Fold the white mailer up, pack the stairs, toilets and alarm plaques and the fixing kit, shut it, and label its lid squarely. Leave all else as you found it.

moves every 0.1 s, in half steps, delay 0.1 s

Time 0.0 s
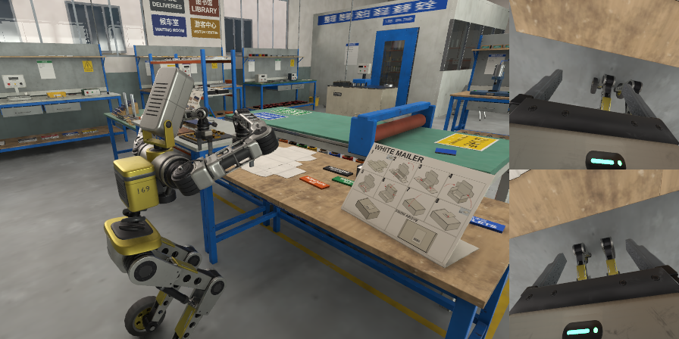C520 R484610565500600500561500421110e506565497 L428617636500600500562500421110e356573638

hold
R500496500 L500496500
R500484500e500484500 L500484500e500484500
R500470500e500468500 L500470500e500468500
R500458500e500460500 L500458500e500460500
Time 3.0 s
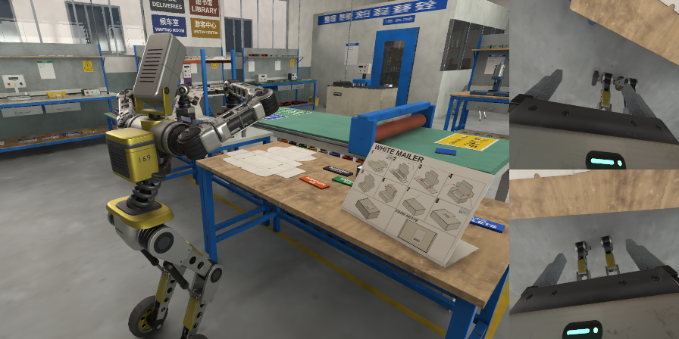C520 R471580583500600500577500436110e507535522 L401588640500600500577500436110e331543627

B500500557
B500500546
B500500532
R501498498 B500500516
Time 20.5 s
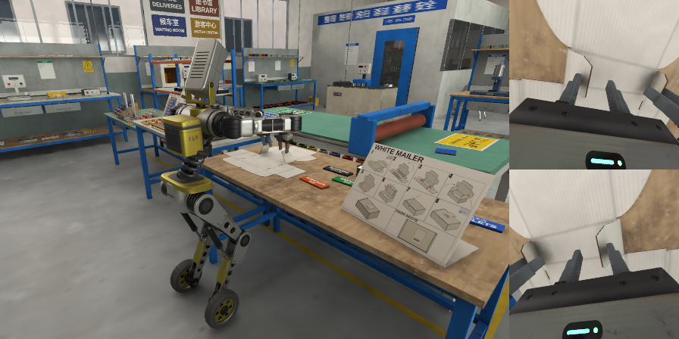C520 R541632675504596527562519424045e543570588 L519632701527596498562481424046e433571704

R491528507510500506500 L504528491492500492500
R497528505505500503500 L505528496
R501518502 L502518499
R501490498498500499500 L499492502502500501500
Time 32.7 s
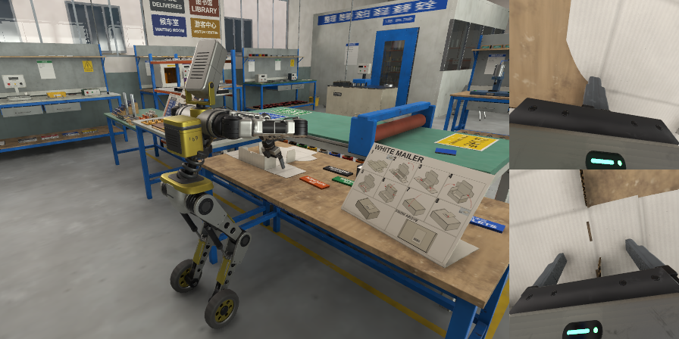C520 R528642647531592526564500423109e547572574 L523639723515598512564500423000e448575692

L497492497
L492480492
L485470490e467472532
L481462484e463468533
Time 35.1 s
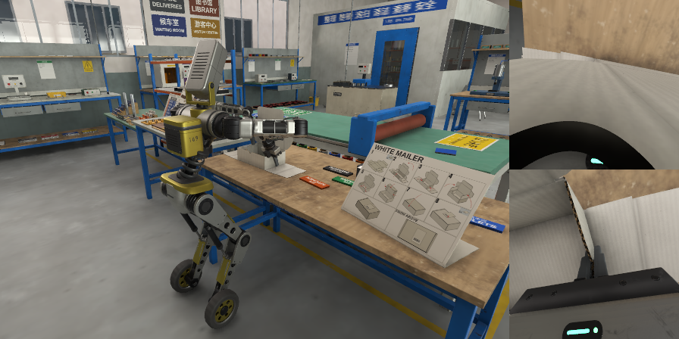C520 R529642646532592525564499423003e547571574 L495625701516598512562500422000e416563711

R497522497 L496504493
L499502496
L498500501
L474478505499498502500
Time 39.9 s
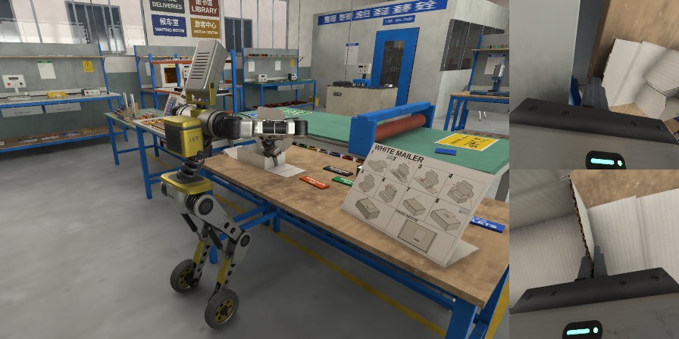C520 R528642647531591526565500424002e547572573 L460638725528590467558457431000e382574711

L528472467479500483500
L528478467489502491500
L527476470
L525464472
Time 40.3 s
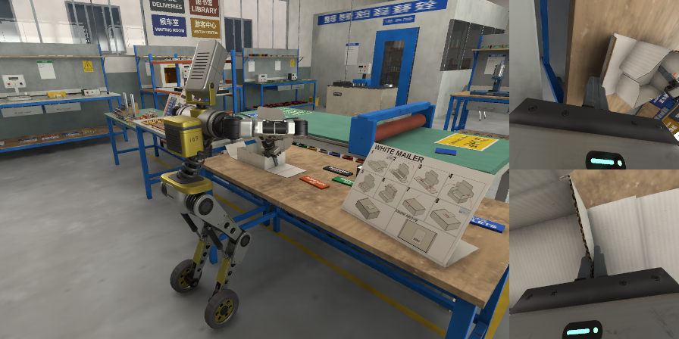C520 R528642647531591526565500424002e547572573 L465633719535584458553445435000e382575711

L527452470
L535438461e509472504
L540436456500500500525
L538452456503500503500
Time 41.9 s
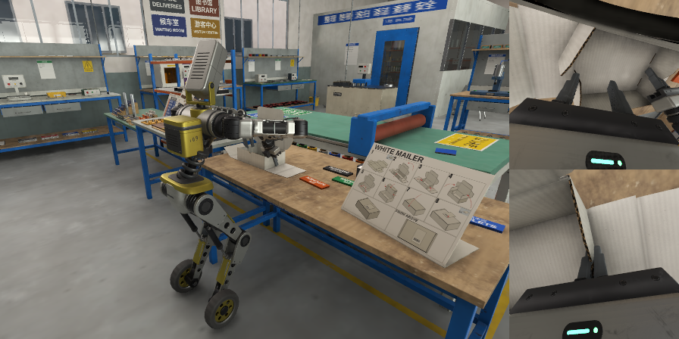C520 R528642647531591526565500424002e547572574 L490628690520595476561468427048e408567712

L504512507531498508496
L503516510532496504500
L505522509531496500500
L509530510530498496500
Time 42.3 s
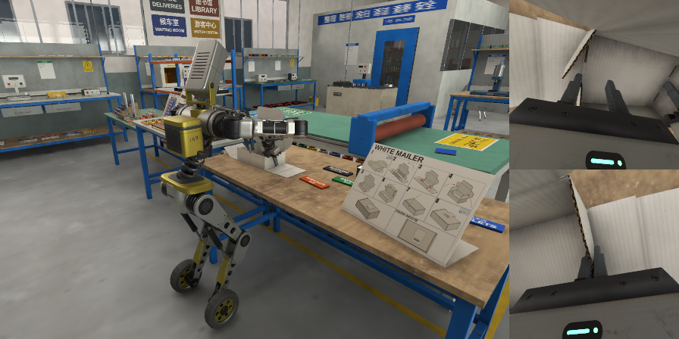C520 R528642647531591526565500424002e547572574 L490631691517598497563487424044e412565712

L511536509528498490500
L509538510529498486500
L508534506523500487500
L503524503510500493500
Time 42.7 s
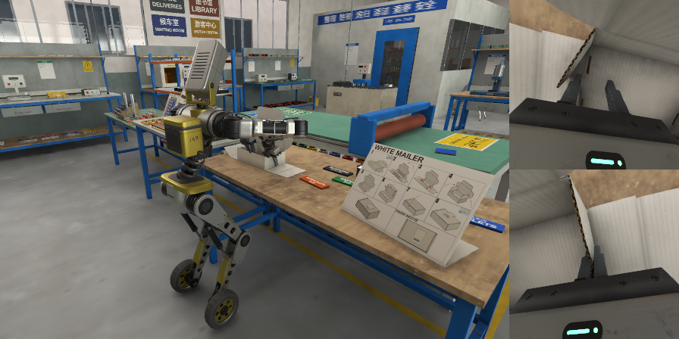C520 R528642647531591526565500424002e547572573 L493639693525595519564499423044e415566711

L493518506502500499460
L485510514500498500460
L484506517500498500460e481494505
L488506510
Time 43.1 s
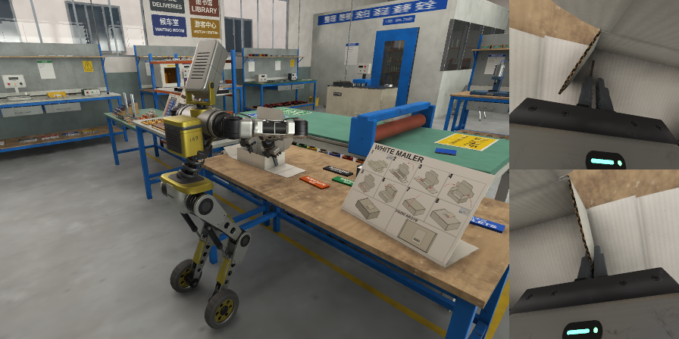C520 R528642647531591527565500424002e547572573 L491641696527594522564500423000e414567711

hold
hold
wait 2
L498466499497498503500
L495426497493496506500
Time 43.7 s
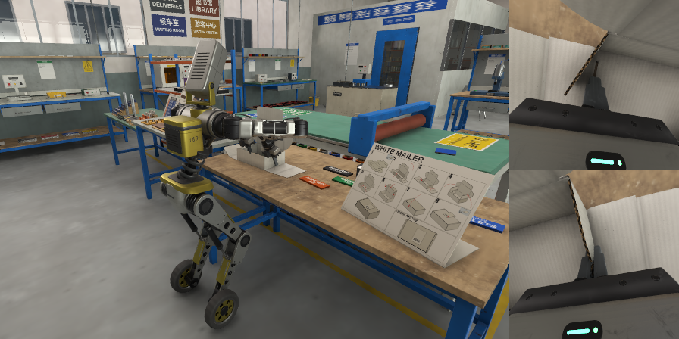C520 R528642647531591527565500424002e547572573 L490641696527594522564500423000e413567711

L496408501494498508500
L490422507493500510500
L466454534489500505500e452474505
L445488557490500501500e422496509
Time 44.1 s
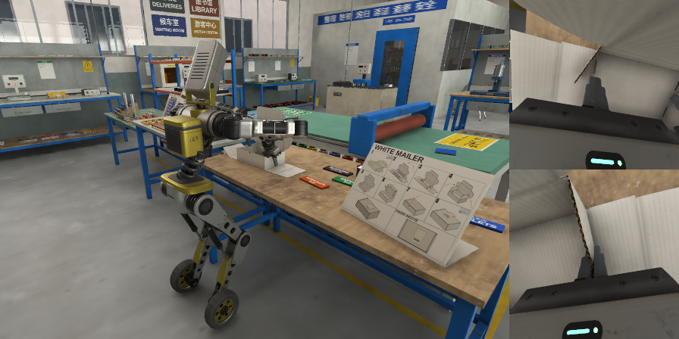C520 R528642647531591527565500424002e547572573 L489624697521596518565500424000e411559712

L454516550491500496500
L476534527493500496500
L496542509495500497500
L509542493497500497500
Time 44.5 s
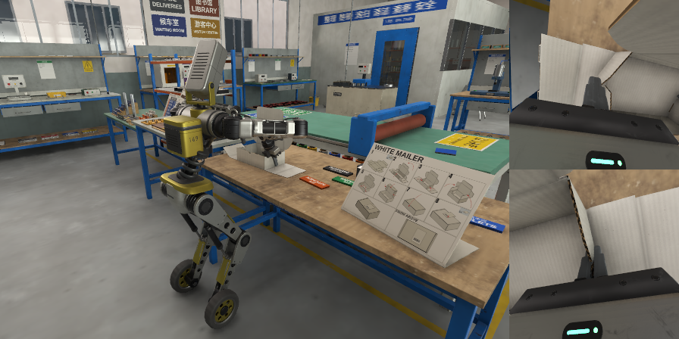C520 R528642647531591527565500424002e547572573 L479626706523597510565493425000e397562713

L527528472
L542514457
L539504462
L523502477e528492496
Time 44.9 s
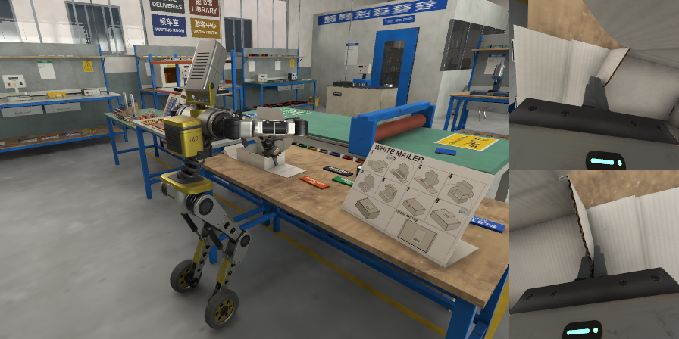C520 R528642647531591527565500424002e547572573 L485631701524597509565491425000e403564713

L511500489e514496498
L503496497498500499500e500500500
L479480520490500503500e468490503
L457466539485502506500
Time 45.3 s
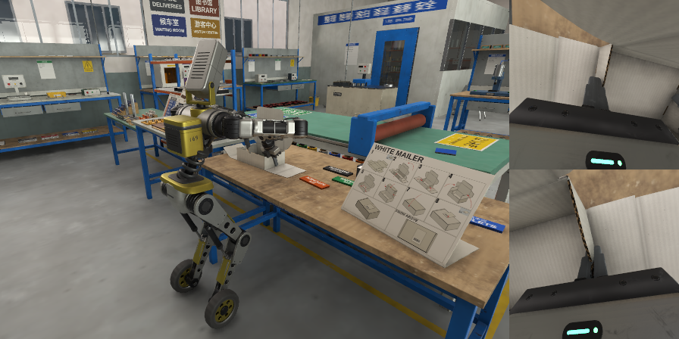C520 R528642647531591526565500424002e547572574 L488631697524597509565491425000e407563712

L469472529489502505500
hold
hold
hold
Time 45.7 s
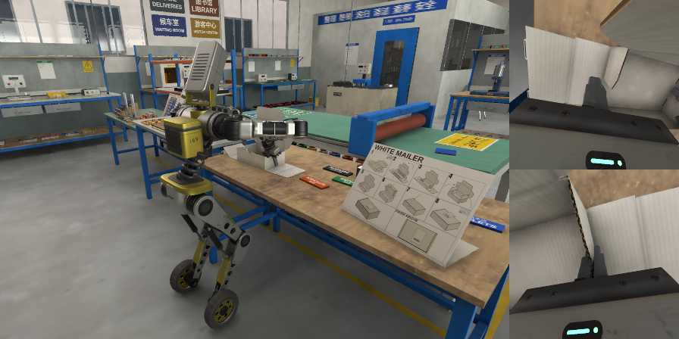C520 R528642647531591526565500424002e547573573 L481626703521598502565488425000e400561713

hold
hold
L500500500
hold
hold
L501500502
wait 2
L469504529492502500500
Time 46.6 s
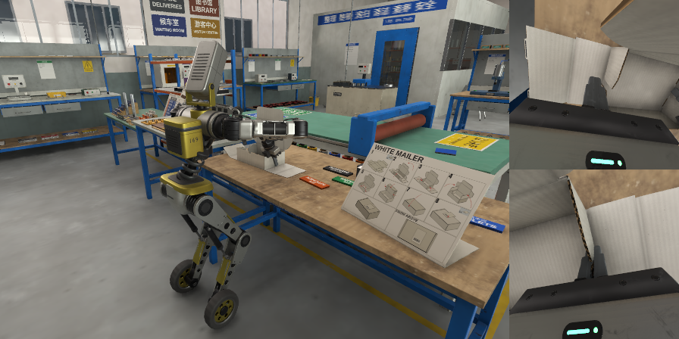C520 R528642647531591526565500424002e547573573 L481626703521598502565488425000e399561713

L436508559482502503500
L424510571480502501500
L428510570480504501500
L426510568480504503500
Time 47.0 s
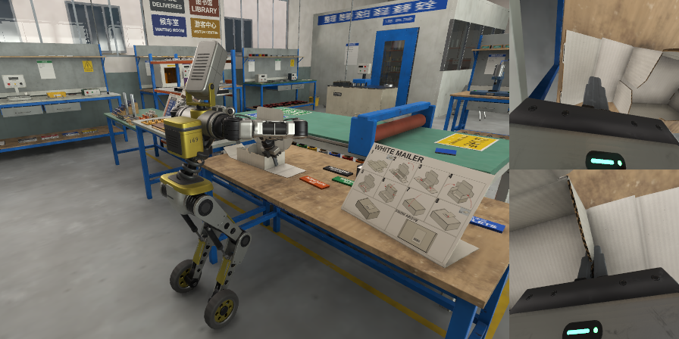C520 R528642647531591526565500424002e547573573 L466627717520597488564478426000e385565712

L429512565480504503500e467506493
L453530546482502497500
L480546524484500488500
L502546499484500488500
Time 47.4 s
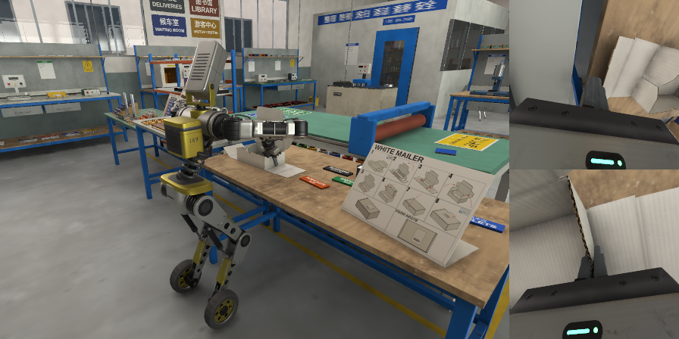C520 R528642647531591526565500424002e547573573 L455632727521594475562467428000e379567711

L516532483484500488500
L529504469481500483500
L534480464478500481500
L532474464486500487500
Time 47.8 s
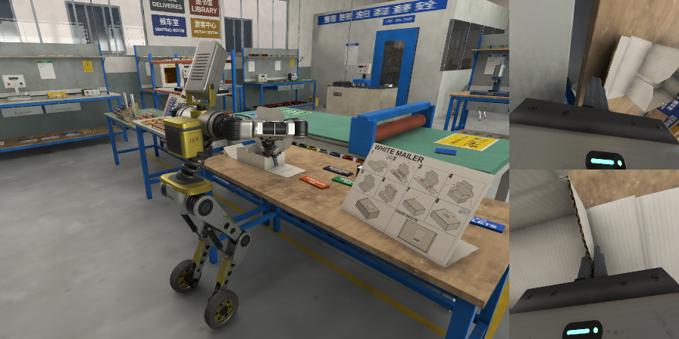C520 R528642647531591526565500424002e547573573 L460635721534585460556448435000e379572711

L527476470
L524468473
L525456472
L532446464e512476505
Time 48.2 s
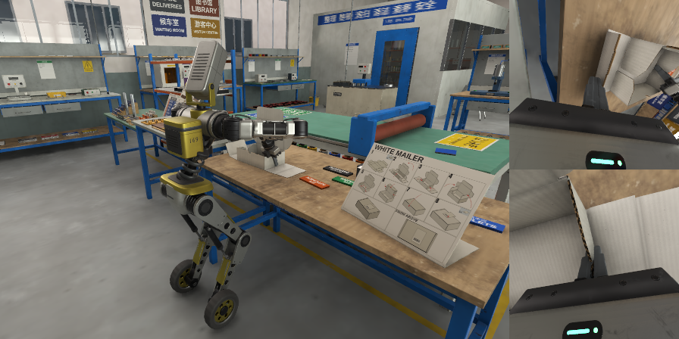C520 R528642647531591526565500424002e547573573 L465629716536584459555446436000e380571711

L540442458500500500525
L540450456502500501500
L534466459504500505540
L533482462507500509530
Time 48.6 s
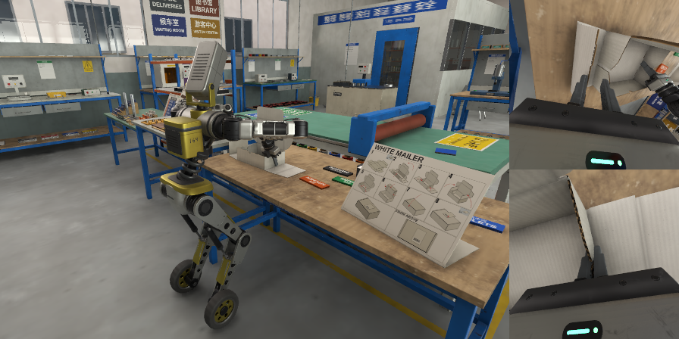C520 R528642647531591527565500424002e547573573 L474617705534586461556448435046e385565712

L534492464508500508536
L534502464510500507500
L535512461510500507500
L537522461506500507500e546494502
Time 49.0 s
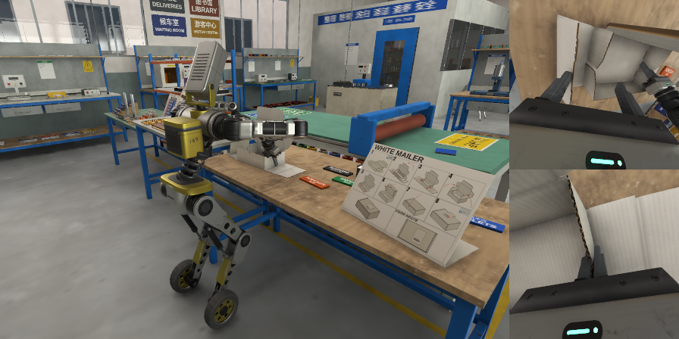C520 R528642647531591527565500424002e547573573 L481617697528590468559457432082e393563713

L533530462503500503492e544500500
L528538467498500499500e529512500
L522544475495500497471e523518500
L513540486508500506500
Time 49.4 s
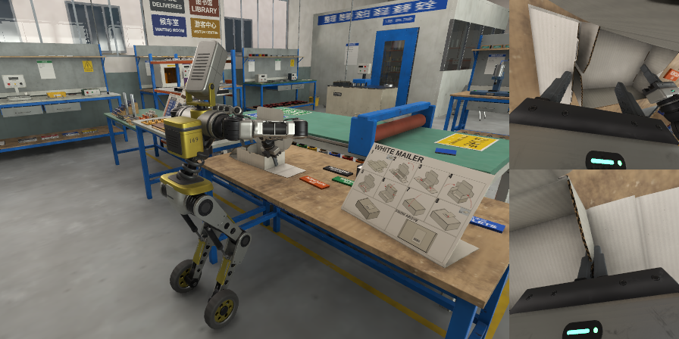C520 R528642647531591527565500424002e547573573 L487623690527591468559458431082e400564713

L507530494521500517466
L504518501528500517500
L504512507530498512488
L505514511531496506500
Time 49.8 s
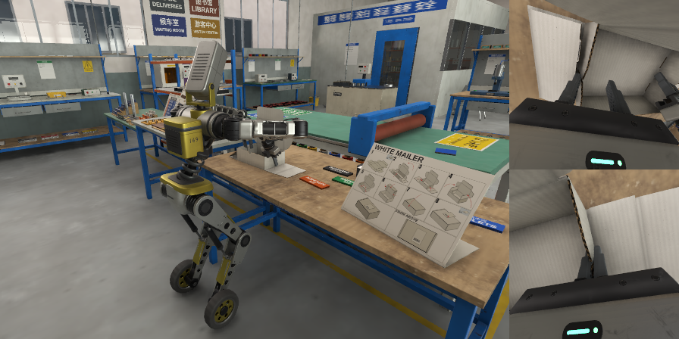C520 R528642647531591527565500424002e547573573 L488629689517598487563479426044e410561712

L505520511530496502500
L505530511530498496500
L509534510530498490500e519496495
L511538509530498488500
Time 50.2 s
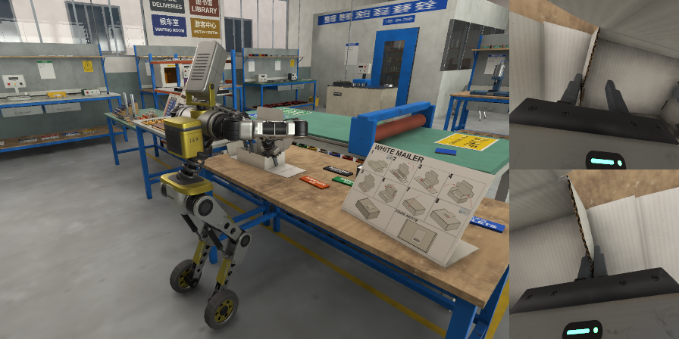C520 R528642647531591527565500424002e547573573 L489635692520597510565495424044e414560711

L510536507525500487500
L504526505514500492500
L499514504505500496460
L491508513502500499460
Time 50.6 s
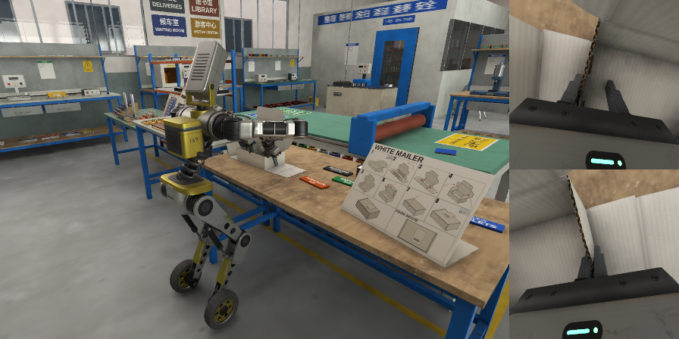C520 R528642647531591527565500424002e547573573 L490640693526594522565500424044e416561710

L484504519500500500461
L489500513
hold
hold
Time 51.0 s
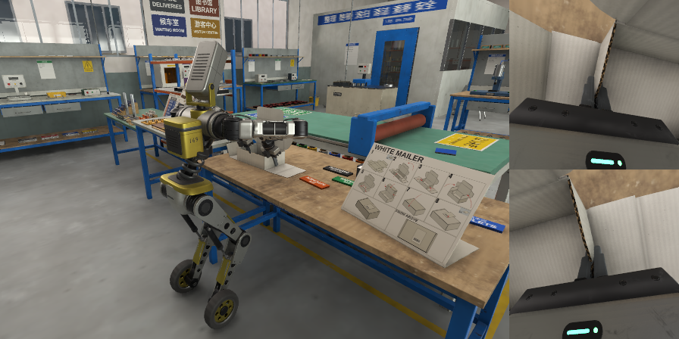C520 R528642647531591527565500424002e547573573 L488641696526594523565500424003e413562711

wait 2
L500492500498500501531
L499486502
hold
L500490500
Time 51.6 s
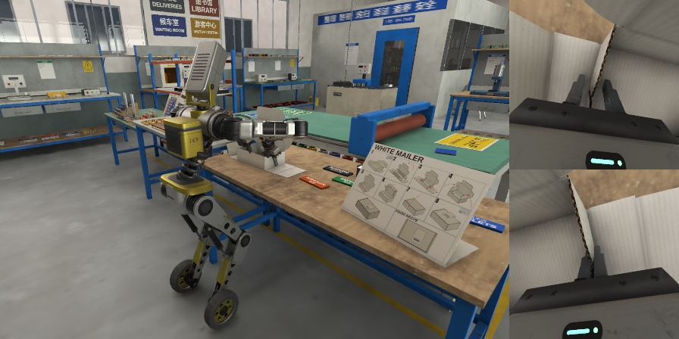C520 R528642647531591526565500424002e547573573 L488639696526594522565500424034e413561711

L499454496491500505500e491470498
L493416496483500507500
L484404502477500508500
L473416516473500507500
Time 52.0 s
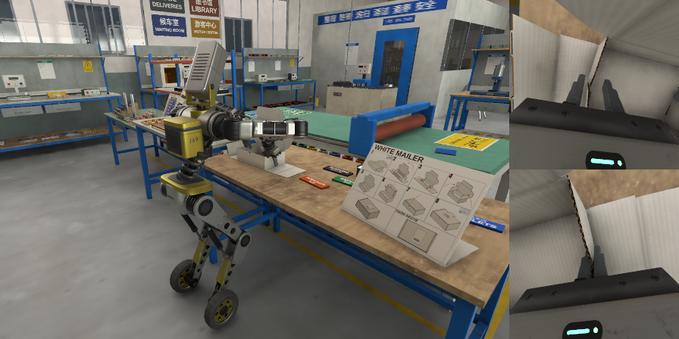C520 R528642647531591526565500424002e547573573 L486626695523596514565495424034e409555711

L455450541469502502500
L439484563468504498500
L429500572466504499500
R499520496 L434506568468504498497e437522497
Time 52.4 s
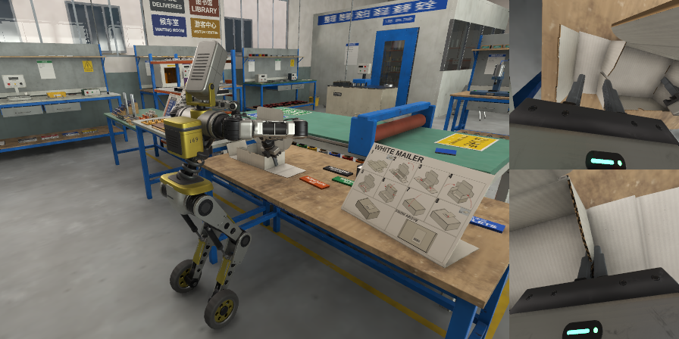C520 R528642647531591526565500424002e547573573 L473617707522597488564476427034e389558712

R499526498 L455534548475504499500
R499530498 L481564522485502500485
R499532498 L503590497492502502500
L519596480498502501484
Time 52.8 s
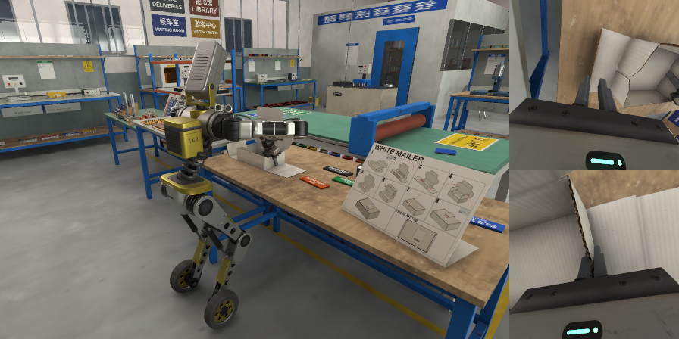C520 R528642647531591526565500424002e547573574 L466624714524594475562466429017e385562712

L524600473
R504506505498500501500 L501504512499500502512 B500500500
hold
hold
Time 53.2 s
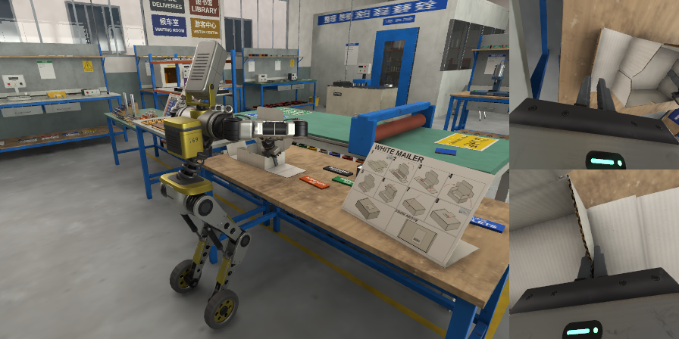C520 R528642648530592526565500424002e547573573 L466625716523594474562465429013e385564712

R501506498 L505502495
hold
hold
R499510498e499496502 L498472507e496480499
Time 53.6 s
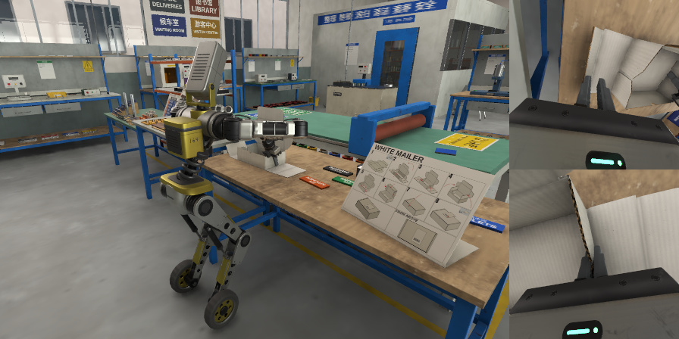C520 R528642648531592526565500424002e547573574 L467625715523594475562465429013e385563712

R499516498 L495448512501500502535e498472499
R499520498 L495462512
R499526498 L496490507
R499530498 L501506504498500499500
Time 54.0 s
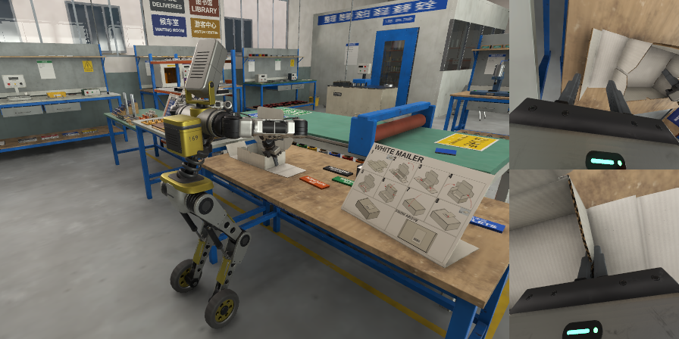C520 R528642648530592526565500424002e547572574 L465618717523594475562466429048e384560712

R499534498 L506522498
R499534498500500500500 L512546490
L518564483
R499534498 L521574480
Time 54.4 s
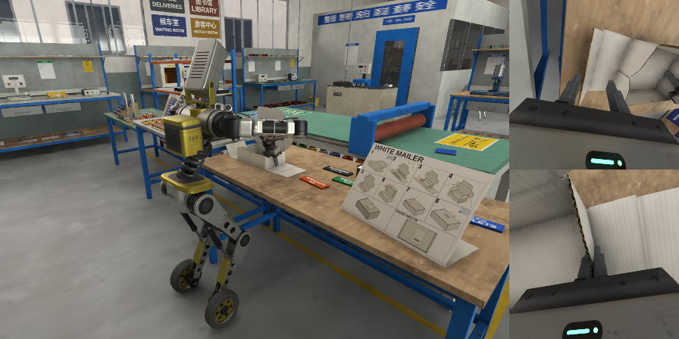C520 R528642648530592526565500424003e547572574 L467624715524594474562465430048e385562712

L520572482499500498476
L514550490e513510503
L507526496e511500501
Le504500501
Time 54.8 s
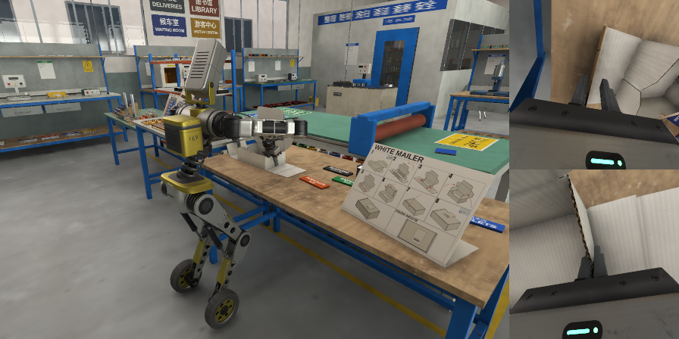C520 R528642648530592526565500424002e547572574 L470637712524593474561464429024e389566713

hold
hold
L502502501501500502476
hold
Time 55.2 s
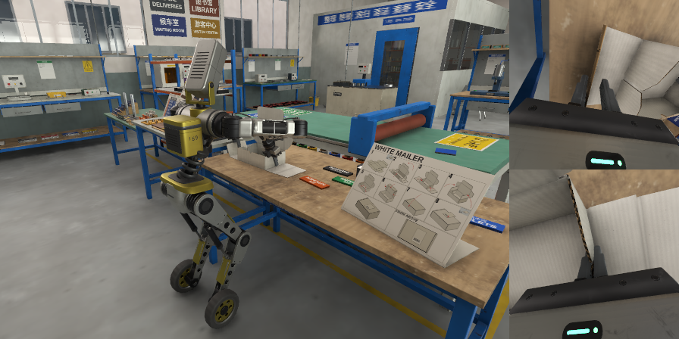C520 R528642648530592526565500424002e547572574 L470637712524593474561464430024e389566713

hold
hold
hold
L506500498498500499500
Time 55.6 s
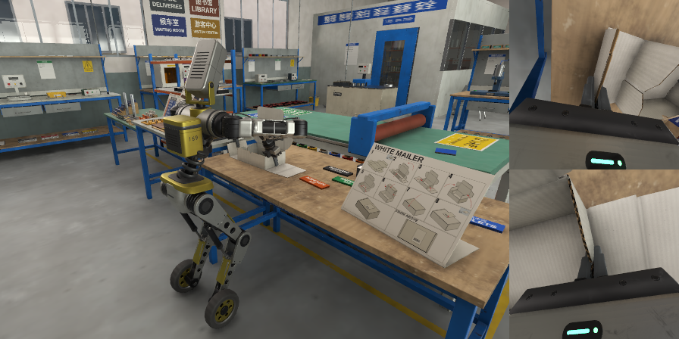C520 R528642648530592526565500424002e547572574 L470638712523594475562466429002e389566713

hold
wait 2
L506488498500500500500
L507474496501500502500
L510466493503500503500
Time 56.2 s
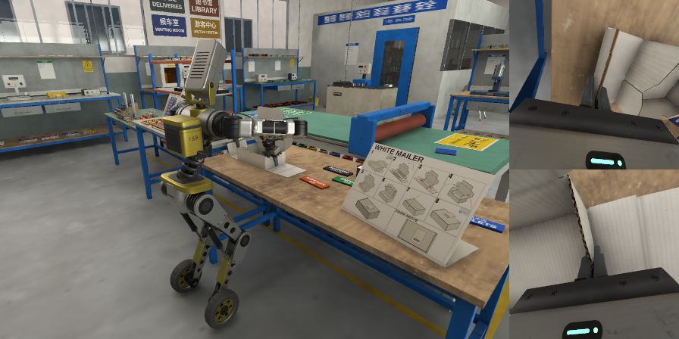C520 R528642648529592527565501424002e547572573 L470636712523594475562467429002e389565713

L513464488505500505500
L520462482506500507500
L523462477508500506500
L520474482503500503500
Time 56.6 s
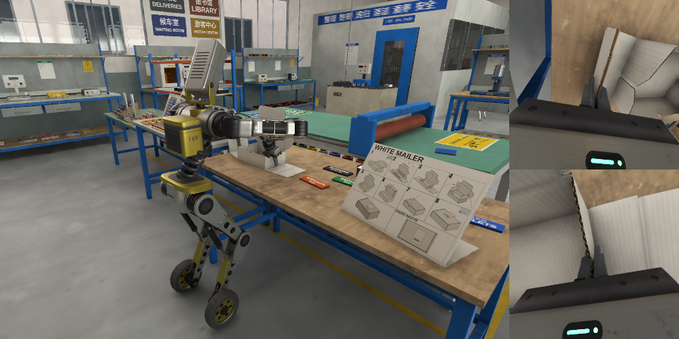C520 R528642648530591528566502425003e547572573 L471628710517597482564476427002e393560713

hold
hold
hold
L520482482511498509500
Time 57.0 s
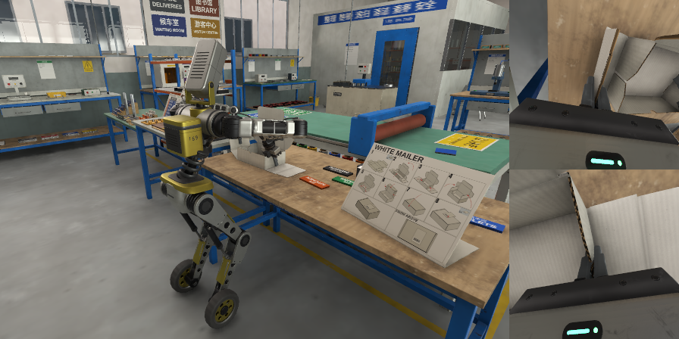C520 R528642648530592526565500424003e547572574 L473626709516597483564477427002e394560713

L534466466522498519500
L543466455525500522500
L545476452525500522500
L545488452525500522500e600466472
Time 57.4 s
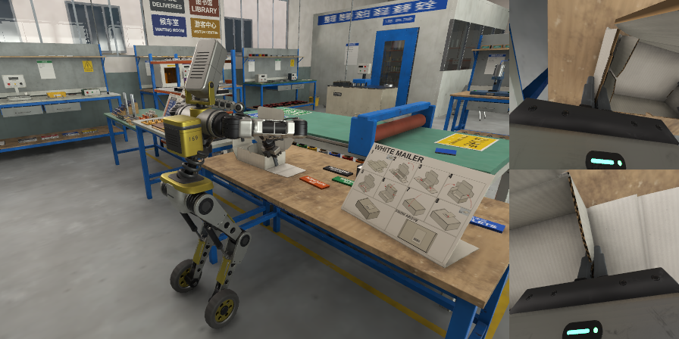C520 R528642648530592526565500424002e547572574 L478619703503600498566496425002e406553712

L542496457522498521500e594470466
L528502474517498516500
L510508493511500511500
L487514520506500507500
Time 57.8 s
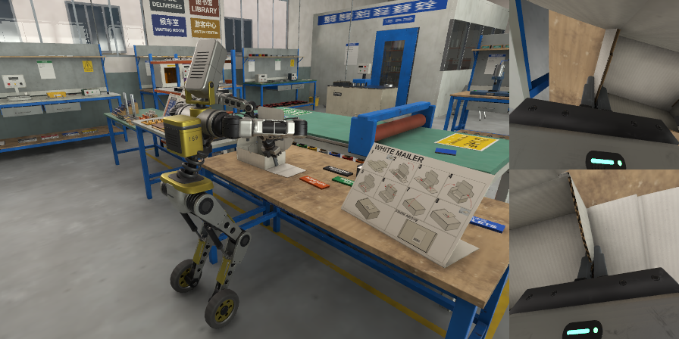C520 R528642648530592526565500424002e547572574 L485616694488598516565520427002e425547705

L468520542504498505500
L465530545503498503500
L473532537501498502540
L484524523498498499540
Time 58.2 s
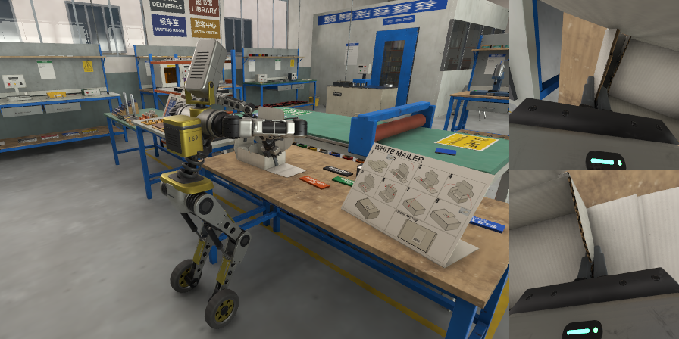C520 R528642648530592526565500424002e547572574 L479619701483596521564527428002e422548707

L492510515495498497529
L501476502495500497500
L509444493495500497500e489472497
L512424490487500491500e477468498
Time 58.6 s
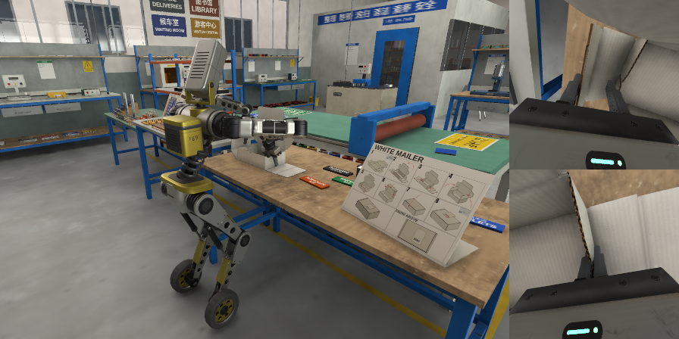C520 R528642648530592526565500424002e547572574 L477620704485597519564524427046e417549708

L512418490479500483500e459474503
L501440504475500478500
L487470520473500476484
L468494540473500476500
